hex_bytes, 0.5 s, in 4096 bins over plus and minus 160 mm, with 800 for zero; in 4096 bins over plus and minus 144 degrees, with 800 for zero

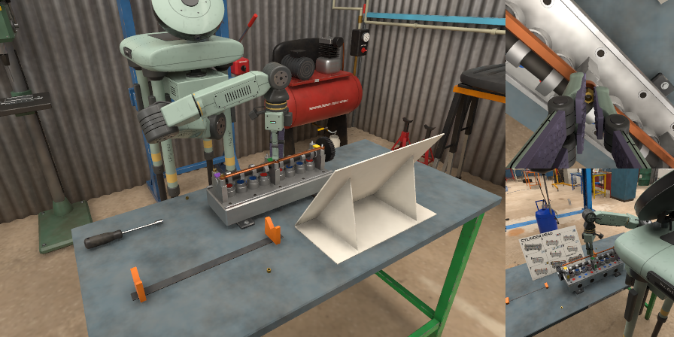R 61 464 975, 0 100 0, -28 0 -96, 6. Base. Camera 652, -1 47 88, 100 3 0

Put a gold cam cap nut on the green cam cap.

7FE7FE8168007FF864F65800800800
